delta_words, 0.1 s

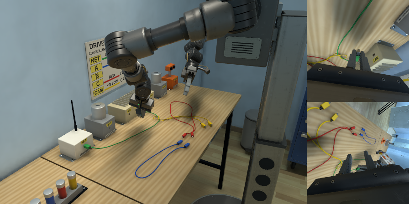R 166 504 1211, -24 69 -68, 5 -69 -72, 36. L -64 602 1144, -8 90 43, -93 -22 30, 12. Base. Camera 681, 0 42 91, 100 0 0

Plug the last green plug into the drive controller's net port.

R left 6 down 4 near 11 L right 31 up 7 near 23 tipaway 4 cw 16 tipleft 8 close 12 B500500500
